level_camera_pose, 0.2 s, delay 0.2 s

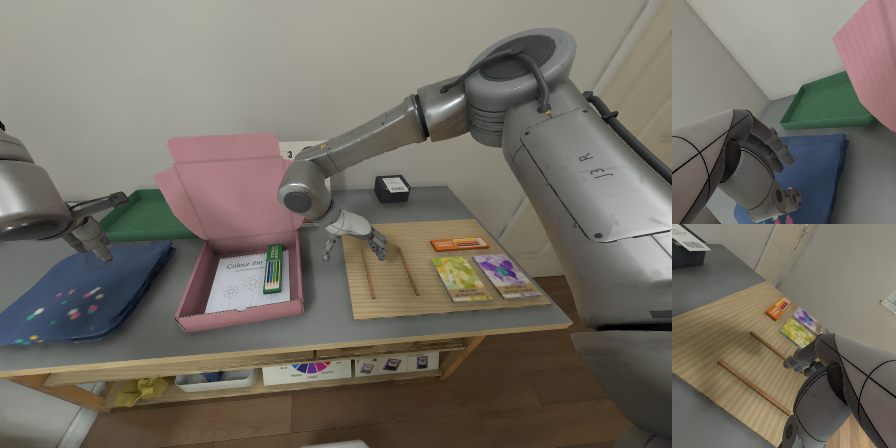R 41 417 394, 0 100 1, 99 0 14, 104, tips 8 -16 130, 25 113 134, 7 118 132, -12 119 129. L -483 335 327, -13 98 11, 75 17 -64, 29, tips 15 -28 134, 25 -73 135, 6 -74 136, -11 -74 131. Base. Head -5 39. Camera 538, 0 63 77, 100 0 0
R510604349500600501599500514104t500500500i500500500m500500500r500500500 L379584332487598511575517436029t500500500i500500500m500500500r500500500 B500500500 E500500

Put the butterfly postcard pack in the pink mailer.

R537606347500600500599500513104i500504497 L379584332487598511575517436030r500499500
